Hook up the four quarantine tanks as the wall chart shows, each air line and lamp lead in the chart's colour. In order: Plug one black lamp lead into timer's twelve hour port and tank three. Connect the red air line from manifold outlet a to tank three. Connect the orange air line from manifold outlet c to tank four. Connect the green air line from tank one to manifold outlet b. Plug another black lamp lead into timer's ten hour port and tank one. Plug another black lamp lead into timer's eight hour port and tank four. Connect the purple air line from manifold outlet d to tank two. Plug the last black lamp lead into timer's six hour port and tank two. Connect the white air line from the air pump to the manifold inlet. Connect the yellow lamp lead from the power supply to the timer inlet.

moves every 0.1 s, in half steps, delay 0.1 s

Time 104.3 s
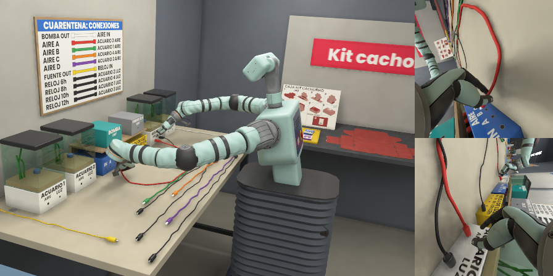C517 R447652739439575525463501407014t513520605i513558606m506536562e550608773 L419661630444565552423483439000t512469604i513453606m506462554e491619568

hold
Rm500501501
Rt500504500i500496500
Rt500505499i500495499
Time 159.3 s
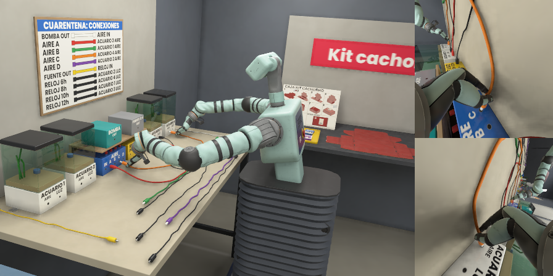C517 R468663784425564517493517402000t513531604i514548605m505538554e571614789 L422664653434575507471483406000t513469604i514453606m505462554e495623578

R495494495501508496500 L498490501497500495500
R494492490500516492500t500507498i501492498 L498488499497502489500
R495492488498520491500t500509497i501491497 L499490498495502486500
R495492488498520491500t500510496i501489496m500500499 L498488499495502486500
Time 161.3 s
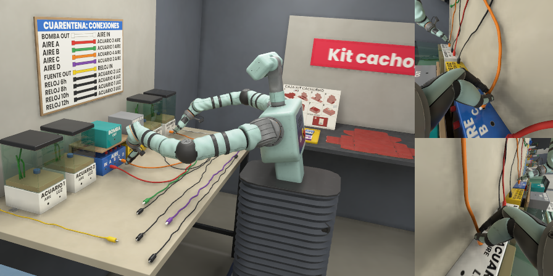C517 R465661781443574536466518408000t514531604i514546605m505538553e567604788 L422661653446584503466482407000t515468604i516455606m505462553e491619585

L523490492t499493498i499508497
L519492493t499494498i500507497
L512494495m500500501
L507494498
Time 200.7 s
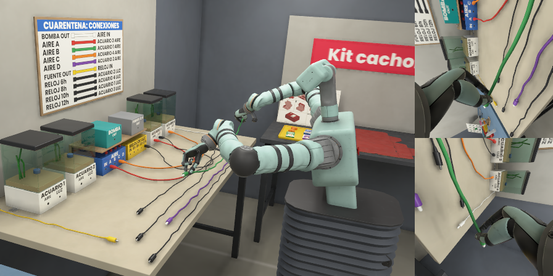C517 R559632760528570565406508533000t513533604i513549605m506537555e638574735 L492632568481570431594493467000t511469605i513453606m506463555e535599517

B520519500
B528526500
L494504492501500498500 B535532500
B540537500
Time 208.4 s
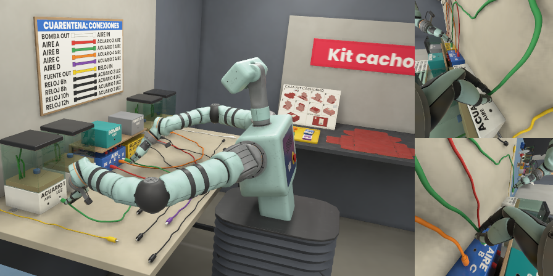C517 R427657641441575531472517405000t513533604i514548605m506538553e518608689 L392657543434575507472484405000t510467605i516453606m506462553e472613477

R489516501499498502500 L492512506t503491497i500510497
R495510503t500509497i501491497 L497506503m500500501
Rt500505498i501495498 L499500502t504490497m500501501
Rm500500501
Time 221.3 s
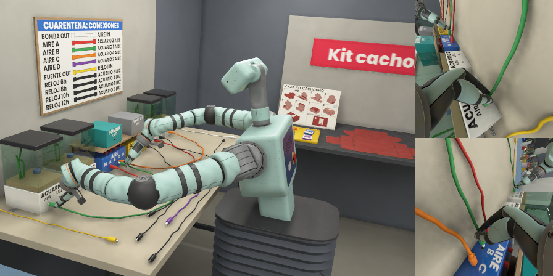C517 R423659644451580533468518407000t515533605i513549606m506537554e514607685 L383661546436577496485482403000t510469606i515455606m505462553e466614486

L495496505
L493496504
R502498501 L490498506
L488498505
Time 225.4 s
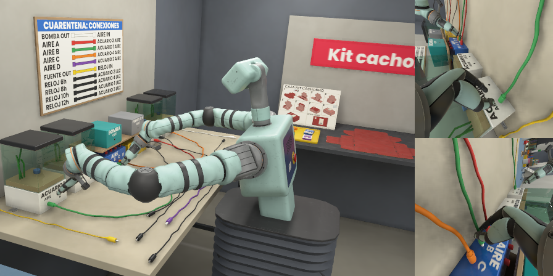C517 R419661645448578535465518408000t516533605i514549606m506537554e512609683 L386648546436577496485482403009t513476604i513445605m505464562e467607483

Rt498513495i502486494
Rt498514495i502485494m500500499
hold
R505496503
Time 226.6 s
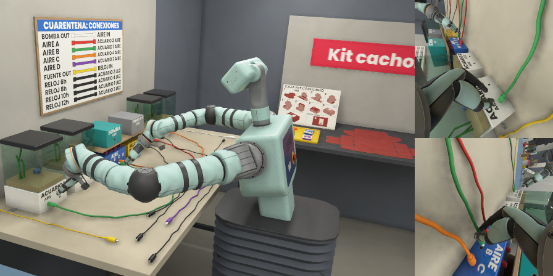C517 R423659644448578535465518408000t515532605i514549606m506538554e515607686 L386648546436577496485482403009t513476604i513445605m505464562e467607483

R504496501
hold
hold
hold
R499500502
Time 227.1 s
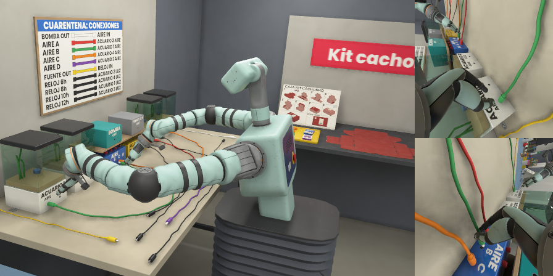C517 R423659644448578535465518408000t515532605i513549606m506538554e515607686 L386648546436577496485482403009t513476604i513445605m505464562e467607483

R495504505
R491504504
R491502504
R493500504
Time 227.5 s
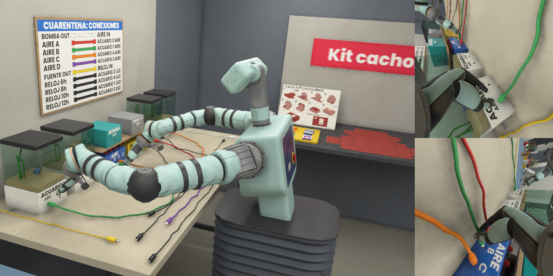C517 R421661645448578535465518408000t515532605i513549606m506538554e514608685 L386648546436577496485482403009t513476604i513445605m505464562e467607483

R495496503
R498496501
R496496501
R496494501499504498500
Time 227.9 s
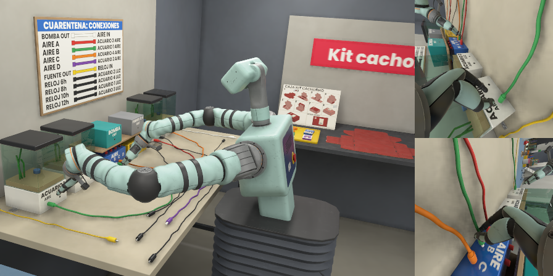C517 R419661645448578535465518408000t515532605i513549606m506538554e513609684 L386648546436577496485482403009t513476604i513445605m505464562e467607483

R496494501497506495500
R495494503499504498500t499508497i502491497m500499501
R495496505t499510497i502490497
R495496505t498511496i502488496m500500499
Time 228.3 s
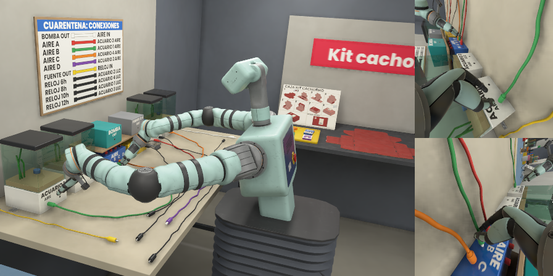C517 R419660645451579536463518409000t516533605i514549606m506537554e512609682 L386648546436577496485482403009t513476604i513445605m505464562e467607483

Rt498512496i501487495
Rt498513495i502485494
Rt498514495i502484494
Rt498515494
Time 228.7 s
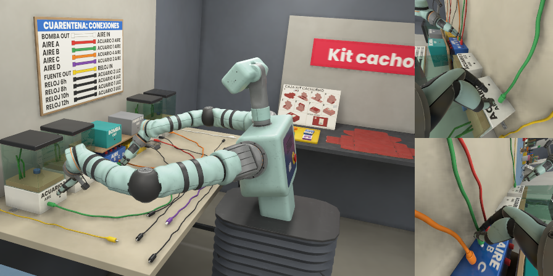C517 R418660645451579536463518409000t516533605i514548606m506538553e512609682 L386648546436577496485482403009t513476604i513445605m505464562e467607483

R498496508i503483493
R497496510t498515494
R495496509
R494496507
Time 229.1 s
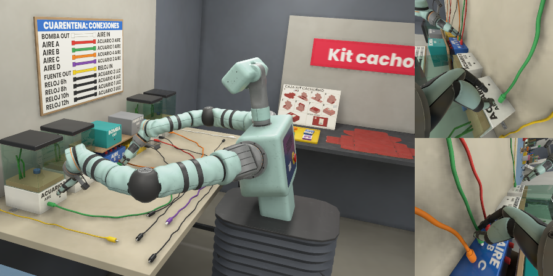C517 R418660646451579536463518409000t518533605i520548606m506538553e512609682 L386648546436577496485482403009t513476604i513445605m505464562e467607483

R494496507
R492496508
R489496510
R487498509
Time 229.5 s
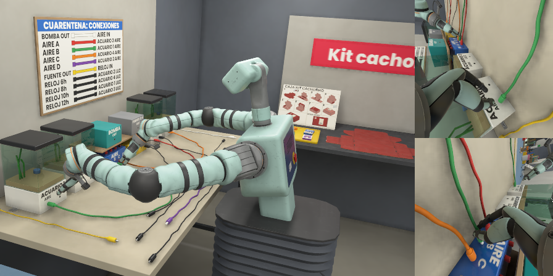C517 R418660646451580536463518409000t520534604i521549606m506538553e511609682 L386648546436576496485482403009t513476604i513445605m505464562e467607483

R485498510
R484498512
R484498514
R483498516
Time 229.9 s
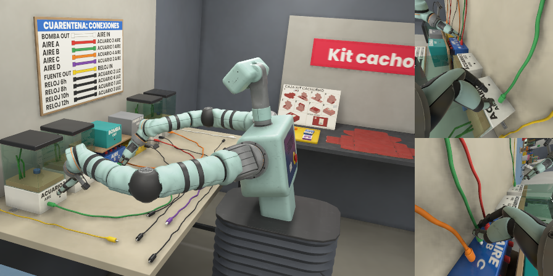C517 R417660646451580535463518409000t523536604i522551607m506538553e511609680 L386648546436576496485482403009t513476604i513445605m505464562e467607483

R483498516
R481498518
hold
hold
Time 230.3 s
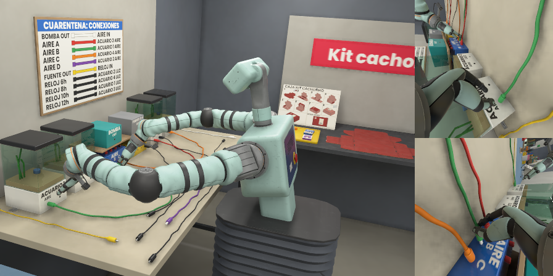C517 R416660646451580535464518409000t525539602i523552607m506538553e510610680 L386648546436576496485482403009t513476604i513445605m505464562e467607484

hold
R496494514
R506492510
R512494503
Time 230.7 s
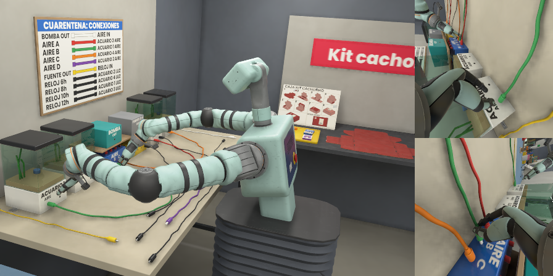C517 R417660646451580535463518409000t523538603i522552607m506538553e511609681 L386648546436577496485482403009t513476604i513445605m505464562e467607484

R516494500e506488510
R513494497
R509494498
Rt498511496i495484494
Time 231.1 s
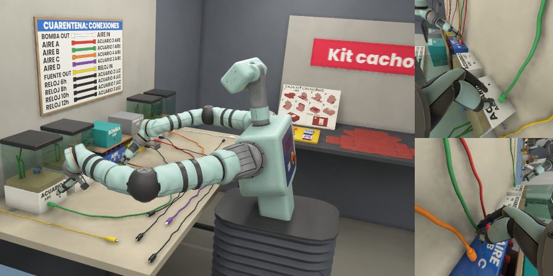C517 R419660646451579536463518409000t514536604i521549607m506538553e512607683 L386648547436577496485482403009t513476604i513445605m505464562e467607483

Rt500506498i495489496
Rt501504499i496491497
Rt503506498i499490496
R499498502t504508498i500489496
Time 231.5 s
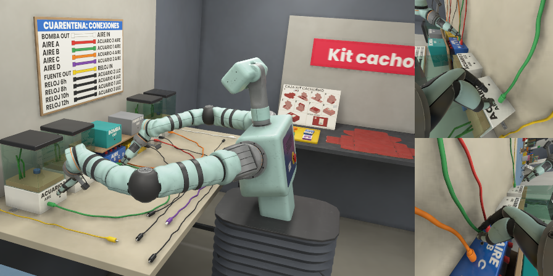C517 R419660645451579536463518409000t509534604i515548606m506538553e512607683 L386648546436577496485482403009t513476604i513445605m505464562e467607483

R497500503t505510496i501487495
R492498506t505512496i502486495
R488496507t505514495i502485494
R487496509t504515494i501484493
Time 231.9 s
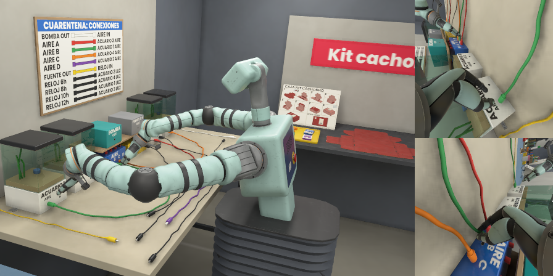C517 R419660646451579536463518409000t510533604i516547606m506538553e512608682 L386648546436576496485482403009t513476604i513445605m505464562e467607483

R485496508t504516494
R483496508
R479494509
R498500501500500500500
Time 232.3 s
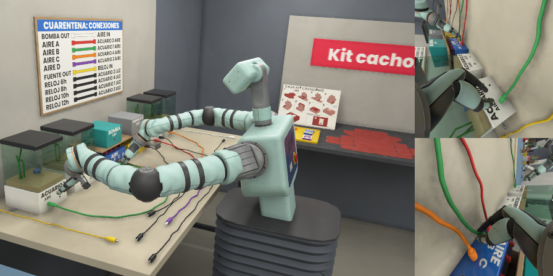C517 R419660647451580535464518409000t507531604i515544605m506538553e511608682 L387648547436576496485482403009t513476604i513445605m505464562e467607484

R499498498
hold
hold
R510492501499502502500i502488495
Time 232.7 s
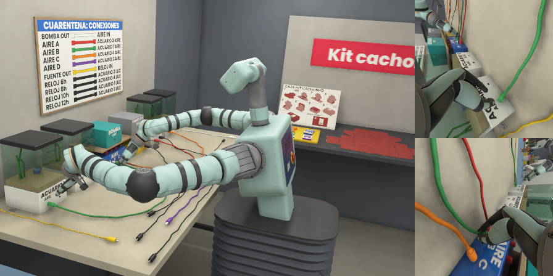C517 R417660646451580535464518409000t507533604i514544604m506538553e511608682 L385649546436577496485482403009t513476604i513445605m505464562e467607483

R506496502
Rt507515495i502489495
R502496501499500502500t507513496i501490496
R504494499t506506498i500496498m500499503
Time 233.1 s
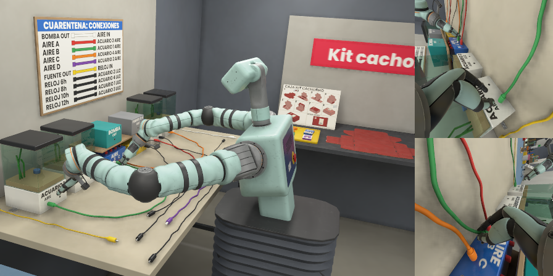C517 R418660646451580536463518409000t508534604i516544605m506538553e512608682 L386649546436577496485482403009t513476604i513445605m505464562e467607483

R507494498499500504500t505496500i498504500m500498506
R509490498497500505500t505491500i498509500m499500507
R508486500495500505500t504491500i498509500m500500505
R504482499494498507500m500500502
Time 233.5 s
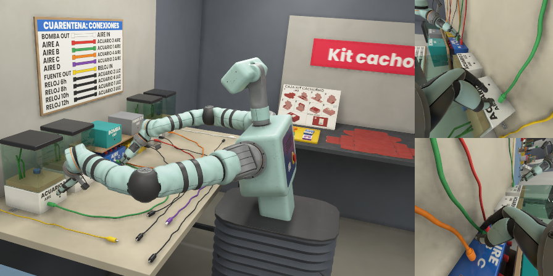C517 R419659646449579534462515409002t512529604i514550605m505536559e513608684 L386648546436577496485482403009t513476604i513445605m505464562e467607483

R500478500491498510500t500497500m500500502
R496476501489498511500m500500502
R495476503491498510500i499500501
R497478503491498510500
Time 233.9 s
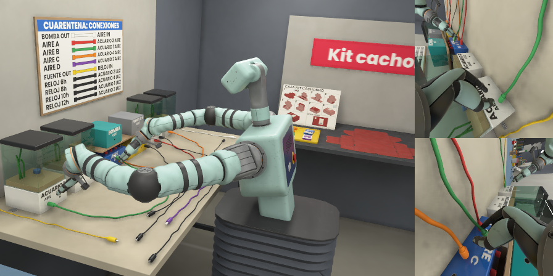C517 R417654646442577528463506407009t513524604i513555605m505536562e515608686 L386648546436577496485482403009t513476604i513445605m505464562e467607483

R499482502494500509500
R499488502497500505500
R500492500497500503500
hold
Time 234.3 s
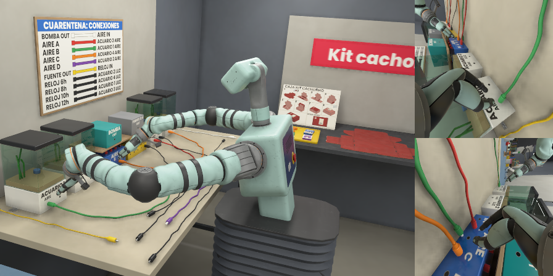C517 R416652646439575525463500407009t513524604i512554606m506536562e516609687 L386648546436577496485482403009t513476604i513445605m505464562e467607483

hold
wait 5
R504496499
hold
hold
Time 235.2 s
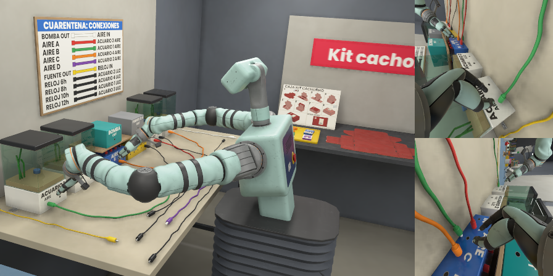C517 R417652646439575525463500407009t513524604i512554606m506536562e517609687 L386648546436577496485482403009t513476604i513445605m505464562e467607483

R506502502500496500500
R510508503499492502500
R511514505499486502500
R513518506499482502500
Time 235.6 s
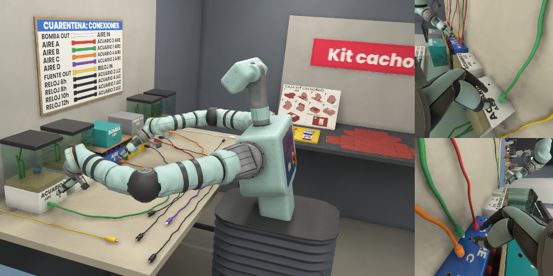C517 R418654646437575521469500405009t513524604i512554606m506536562e518611688 L386648546436577496485482403009t513476604i513445605m505464562e467607483

R514522504500482500500
R512522503500482500500
R508520502500484500500
R508518502499488502500
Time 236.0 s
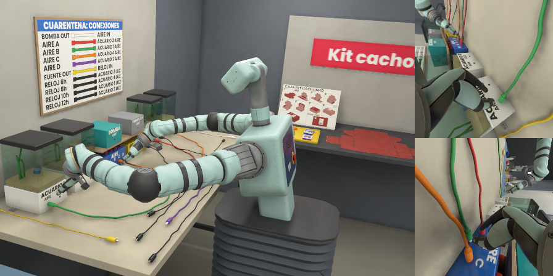C517 R419660647435575512482500402009t513524604i512554606m506536562e519617688 L386648546436577496485482403009t513476604i513445605m505464562e467607483

R508518502499492502500
R506518502500494500500
R504516501
R504514501t500502501i500497500
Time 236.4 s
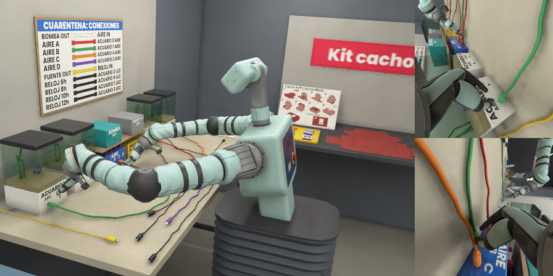C517 R420664647434574509487500401009t512524604i512554606m506536562e520621687 L386648546436577496485482403009t513476604i513445605m505464562e467607483

R504510501t501502500i501495499
R502508501t502507498i501491497m500500499
Rt503502500i501497500m499500500
R502502501t503501501i499503501
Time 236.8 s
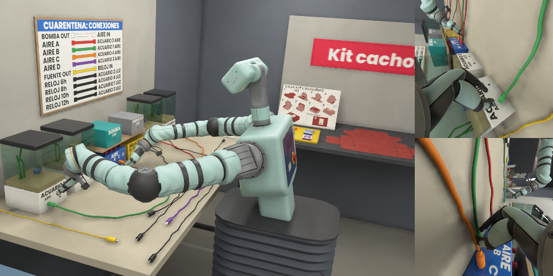C517 R420666647434574509487500401003t510527603i514548604m505536562e520622687 L386648546436577496485482403009t513476604i513445605m505464562e467607483

Ri500501501m500500501
Rt503504500i500495500
Rt503506500i501495500
Rt503507500i501494500
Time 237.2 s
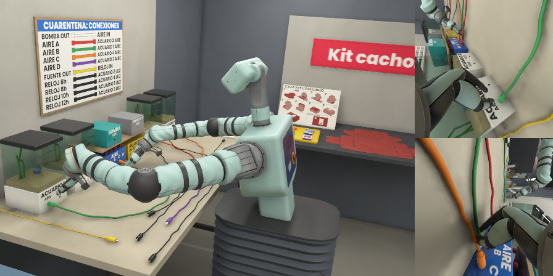C517 R420666647434574509487500401002t510528605i513548606m505536563e520622687 L386648546436577496485482403009t513476604i513445605m505464562e467607483

Rt503504500i501496499
Rt502509497i502489496m500500498
Rt503516495i503483494m500500497
Rt503518494i503483493
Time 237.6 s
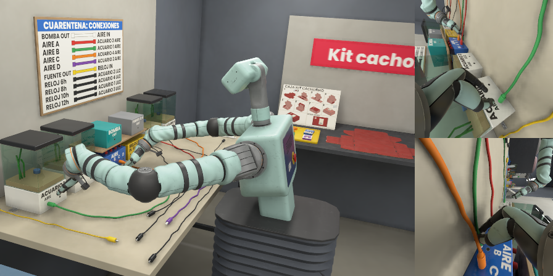C517 R420666647434574509487500401000t512529605i514544606m505536561e520623687 L386648546436577496485482403009t513476604i513445605m505464562e467607483

Rm500500497
Rm500500497
hold
Rm500500497
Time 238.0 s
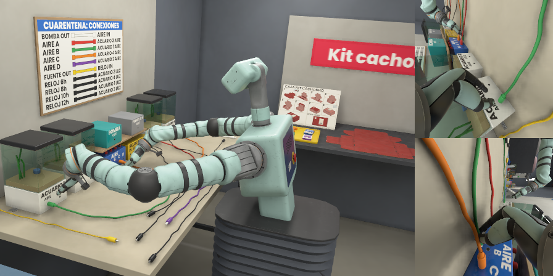C517 R420666647434574509487500401000t511530605i514545606m505537557e520623687 L386648546436577496485482403009t513476604i513445605m505464562e467607483

hold
L503496503
Rm500500498 L506496510500498500500
R502498501502502501500 L509496521502494499500
R504496499504506499500 L516494541504488499500
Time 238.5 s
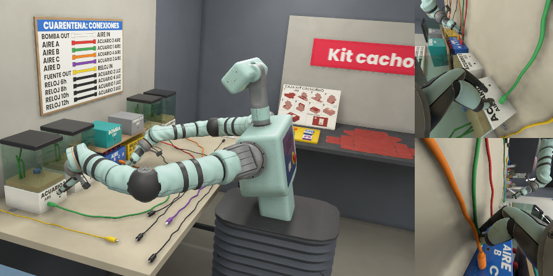C517 R420666647434574509486500401000t511530605i514545606m505537554e520622687 L387648549436577495487483402009t513476604i513445605m505464562e467607484

R507494498504508499500m500501498e495480503 L523492560504482499500
R507490496504510499500t502512496i502487495 L531490577505478497500
R508486492507512498500t502511497i502489496 L536488588507474496500
R508486492509514496500t502512496i502487495 L537488595509472496500
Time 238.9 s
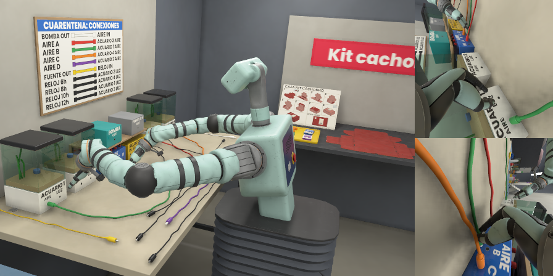C517 R421664646436575518479505402000t511530605i514546606m505538553e519616688 L392647565439579488503487401009t513476604i513445605m505464562e463605490

R506486491509514496500t503514496i503485495 L537490595509472498500
R505488489507512496500t503515495i503484494 L537490595509474498500
R503488488507512498500t502514495i502485494e484478490 L535488592511474499500
R503490490507510498500t501510497i498490496 L535490586508474500500
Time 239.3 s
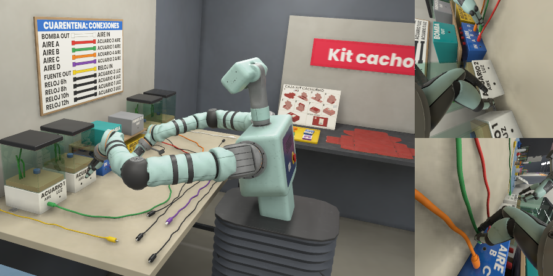C517 R422662645440575529469511406000t512530605i515545606m505538553e517610688 L400645585444581481523493403009t513476604i513445605m505464562e458607504

R502490492505510497500m500500501 L532492575508476500500
R502490492505508497500t502509498i501490497 L526490565506482500500
R502492492504506499500m500500502 L523492554506484500500
R502494494504506499500 L520494543504486501500
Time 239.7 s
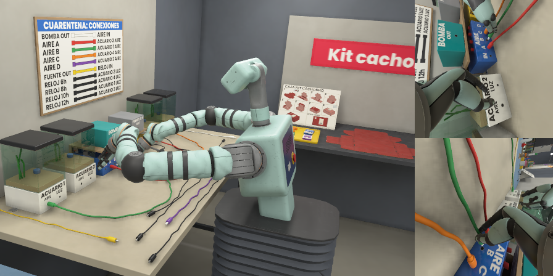C517 R422661643443574535464515408000t510530605i514546606m505538554e515608686 L406644600448582476538498408009t513476604i513445605m505464562e455608517

R501494496502504499500t503510497 L514494533504490501500
L511494522
R503496497500502500500 L507496512502498501500
hold
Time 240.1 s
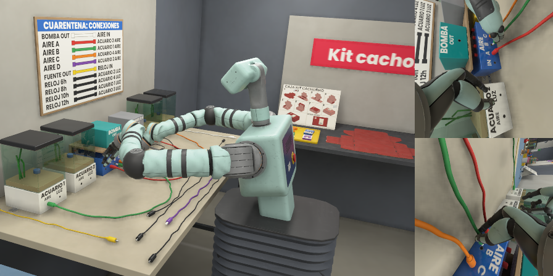C517 R421661643444574537461517409000t511530605i514545606m505538555e514608685 L408644606449582475543500410009t513476604i513445605m505464562e455608523

L502498501500498500500
L502498499
hold
hold
hold
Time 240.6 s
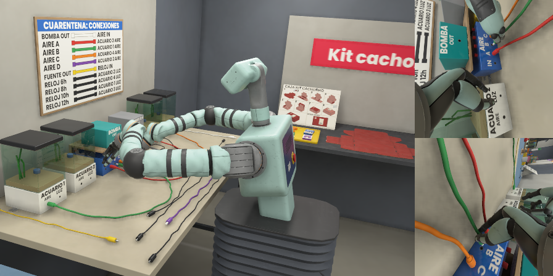C517 R422661643445574537461517409000t511530605i514545606m505538555e514608685 L408644606449582475544500410009t513476604i513445605m505464562e455609524

hold
hold
L502498499
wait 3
R504498501
R503498505
R500498506
R496496507
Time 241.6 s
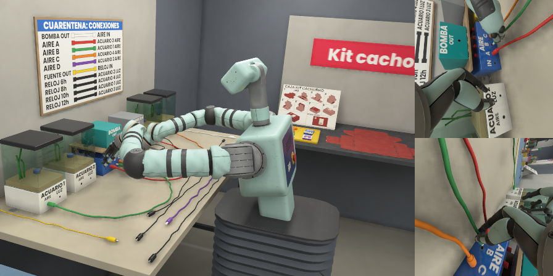C517 R421661644445574537461517409000t511530605i514545606m505538555e515608686 L408644606449582475544500410009t513476604i513445605m505464562e455609523

R495496505
R496496501
R496496499
R496496499500502500500
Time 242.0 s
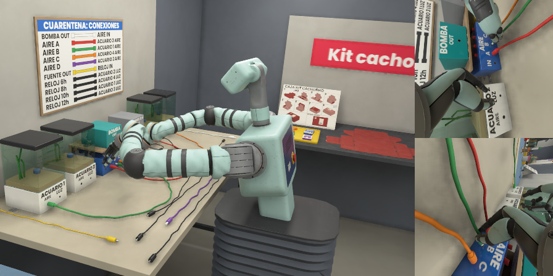C517 R420661645445574537461517409000t511530605i514545606m505538555e514608685 L408644606449582475544500410009t513476604i513445605m505464562e455609523

R494496498500508500500
R495498495502514501500
R495498497502512501500
R494496498500504500500
